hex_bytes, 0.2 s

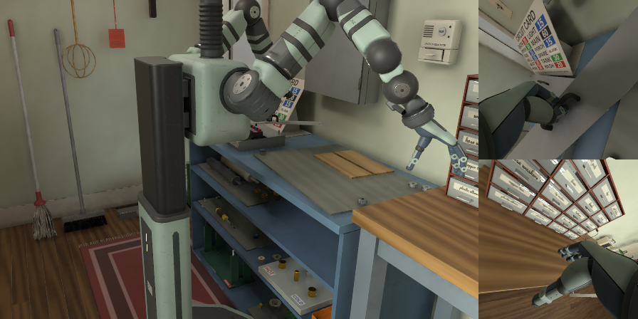R 434 319 856, 0 100 0, 98 0 -19, 81, tips 13 -10 103, 18 89 104, 3 90 105, -11 90 102. L 133 425 1710, 0 100 1, -4 1 -100, 0, tips 12 -39 103, 18 -42 105, 4 -40 102, -10 -37 101. Base. Camera 566, 0 33 94, 100 -1 0

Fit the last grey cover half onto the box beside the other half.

7FE80480380080080000080080080080080080080080080080080080076476E8038007FD8F4FFF800800800800800800800800800800800800800800800
